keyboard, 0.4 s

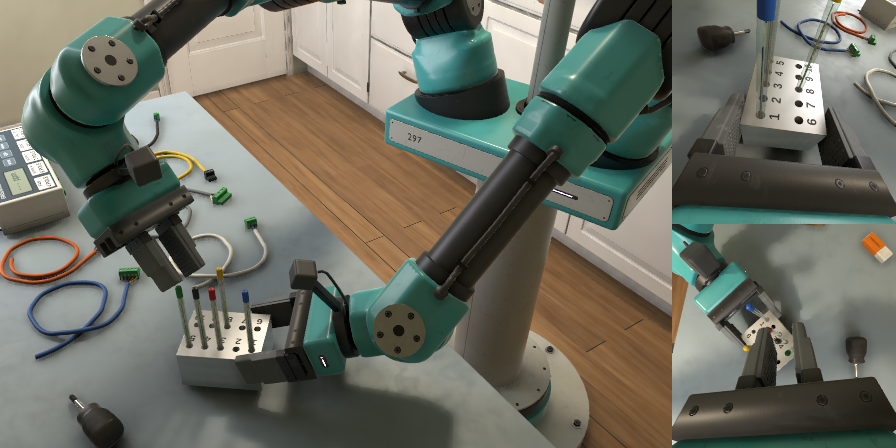R -165 438 525, 54 72 -43, -62 0 -78, 20. L -93 563 543, -95 31 9, 10 0 100, 75. Camera 606, 0 59 81, 100 0 0

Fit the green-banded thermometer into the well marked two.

R> f13 x1 L> x10
